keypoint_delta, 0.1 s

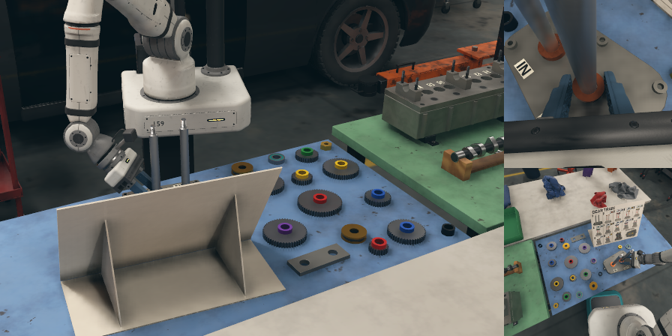R -212 856 1410, 74 67 -10, -13 -1 -99, 37. Base. Camera 902, 1 48 88, 100 -2 0

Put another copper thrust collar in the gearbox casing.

R500500500502501515498500485 B500500500
